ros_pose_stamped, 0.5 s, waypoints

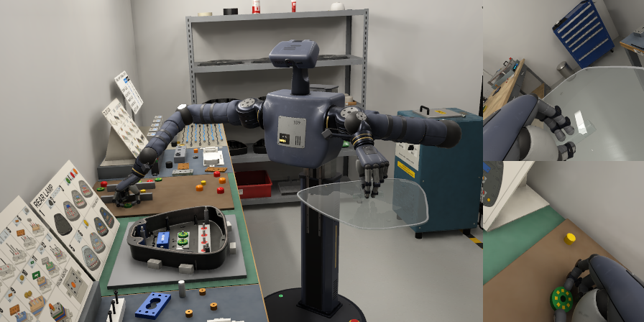R 515 -535 7, 5 7 -100, 79 -61 0, 16, tips 17 24 107, 18 65 108, 6 44 63, -10 42 56, -22 41 52. L 429 446 234, 13 14 -98, -68 -71 -19, 7, tips 16 -35 124, 25 -58 125, 6 -57 126, -10 -43 56, -22 -42 51. Base. Camera 1668 955 734, -76 -59 -29, -60 80 -4
right_pose: {position: {x: 0.5148, y: -0.5353, z: 0.0069}, orientation: {x: -0.897, y: -0.439, z: -0.040, w: 0.021}}
right_gripper: {position: 0.0162}
right_thumb: {thumb_x: 0.0168, thumb_y: 0.0235, thumb_z: 0.1067}
right_index: {index_x: 0.0180, index_y: 0.0654, index_z: 0.1082}
right_middle: {middle_x: 0.0062, middle_y: 0.0440, middle_z: 0.0632}
right_ring: {ring_x: -0.0097, ring_y: 0.0418, ring_z: 0.0563}
right_little: {little_x: -0.0217, little_y: 0.0410, little_z: 0.0515}
left_pose: {position: {x: 0.4289, y: 0.4463, z: 0.2335}, orientation: {x: -0.923, y: 0.373, z: -0.034, w: 0.087}}
left_gripper: {position: 0.0071}
left_thumb: {thumb_x: 0.0160, thumb_y: -0.0355, thumb_z: 0.1238}
left_index: {index_x: 0.0247, index_y: -0.0577, index_z: 0.1253}
left_middle: {middle_x: 0.0062, middle_y: -0.0574, middle_z: 0.1256}
left_ring: {ring_x: -0.0099, ring_y: -0.0432, ring_z: 0.0556}
left_little: {little_x: -0.0217, little_y: -0.0416, little_z: 0.0512}
base: {forward: 0.0000, left: 0.0000, turn_left: 0.000}

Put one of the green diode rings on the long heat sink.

right_pose: {position: {x: 0.5213, y: -0.5095, z: 0.0733}, orientation: {x: -0.895, y: -0.442, z: -0.053, w: 0.028}}
right_gripper: {position: 0.0148}
right_thumb: {thumb_x: 0.0161, thumb_y: 0.0224, thumb_z: 0.1058}
right_index: {index_x: 0.0180, index_y: 0.0593, index_z: 0.1062}
right_middle: {middle_x: 0.0062, middle_y: 0.0454, middle_z: 0.0628}
right_ring: {ring_x: -0.0103, ring_y: 0.0425, ring_z: 0.0566}
right_little: {little_x: -0.0211, little_y: 0.0418, little_z: 0.0517}
left_pose: {position: {x: 0.4289, y: 0.4459, z: 0.2352}, orientation: {x: -0.923, y: 0.373, z: -0.035, w: 0.088}}
left_gripper: {position: 0.0000}
left_thumb: {thumb_x: 0.0176, thumb_y: -0.0543, thumb_z: 0.1169}
left_index: {index_x: 0.0219, index_y: -0.0486, index_z: 0.1214}
left_middle: {middle_x: 0.0055, middle_y: -0.0480, middle_z: 0.1212}
left_ring: {ring_x: -0.0100, ring_y: -0.0435, ring_z: 0.0554}
left_little: {little_x: -0.0210, little_y: -0.0408, little_z: 0.0519}
